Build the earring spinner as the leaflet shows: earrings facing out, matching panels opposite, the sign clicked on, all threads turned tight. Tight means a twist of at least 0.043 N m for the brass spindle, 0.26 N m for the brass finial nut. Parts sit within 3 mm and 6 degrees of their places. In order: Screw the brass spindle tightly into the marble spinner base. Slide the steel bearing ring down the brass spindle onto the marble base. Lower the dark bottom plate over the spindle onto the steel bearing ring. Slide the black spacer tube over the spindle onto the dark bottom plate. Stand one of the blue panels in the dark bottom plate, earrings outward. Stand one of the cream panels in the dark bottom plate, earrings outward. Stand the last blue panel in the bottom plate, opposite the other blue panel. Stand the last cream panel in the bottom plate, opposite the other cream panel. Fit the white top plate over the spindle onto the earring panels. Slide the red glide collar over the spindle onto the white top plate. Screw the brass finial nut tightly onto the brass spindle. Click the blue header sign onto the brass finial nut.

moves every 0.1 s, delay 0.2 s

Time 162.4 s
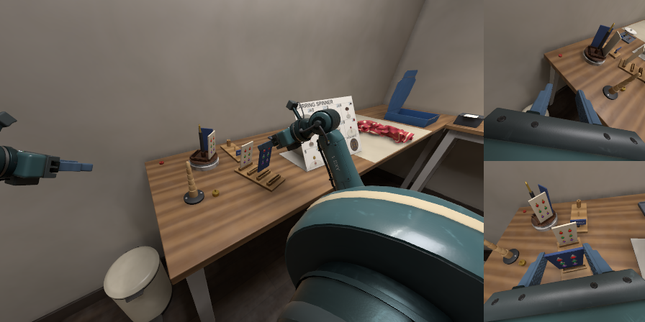C531 R520565387442557558570500571069e577593317 L389562344521556580597499475045e402568240 E455531

R463498480500514501500e495485517
R461499487499514501500
R462499494499513501500e495461531
R466500501500511500500
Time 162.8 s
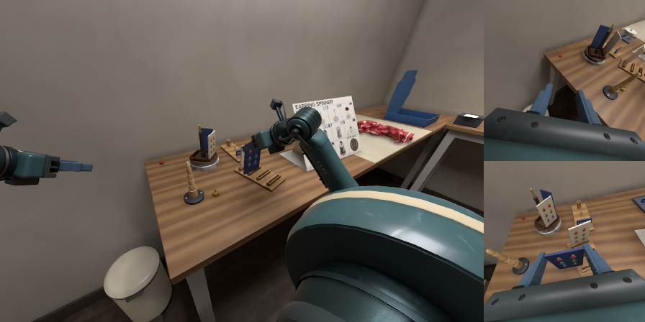C531 R506563378454557568583500556069e576588322 L389562344521556580597499475045e402568240 E455531

R470500506500510500500
R468500509499511501500e460491525
R461500510499513501500e444496525
R454500511500514500500e437492523
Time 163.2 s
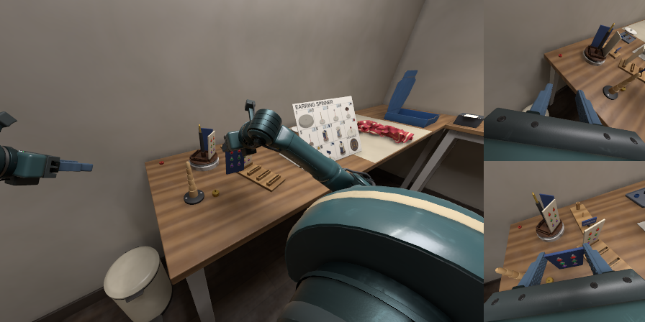C531 R491563378468558575592500540069e570574334 L389562344521556580597499475045e402568240 E455531

R452499512500515500500e438485519
R455498514500515500500e443478514
R460499519500515499500e450474510
R465500526500515499500e456472506
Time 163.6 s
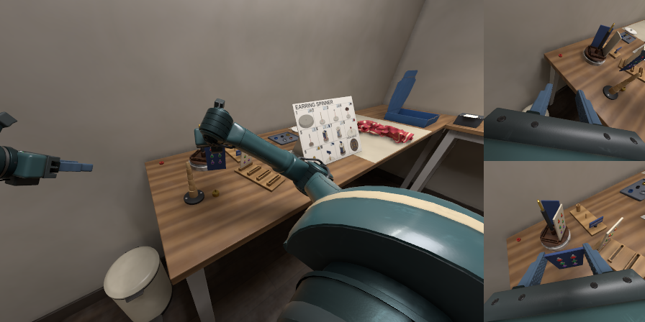C531 R473563383485558580598501518069e545571344 L389562344521556580597499475045e402568240 E455531

R472500534500515500500e462469503
R478500538500514501500e466470500
R483501537500512501500e470474497
R487501532500510500500e472478495
